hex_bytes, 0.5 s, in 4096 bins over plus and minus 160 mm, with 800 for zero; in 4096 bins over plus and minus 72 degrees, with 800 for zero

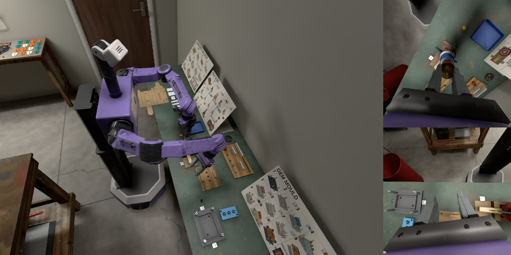R 55 967 492, -49 82 -28, -48 0 88, 49. L 10 938 732, 0 100 0, 75 0 66, 27. Base. Camera 1171, 3 78 63, 100 -4 0

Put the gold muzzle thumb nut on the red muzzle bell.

8008008008008008007BB8007FB8037FF7FAE8AD25800800800
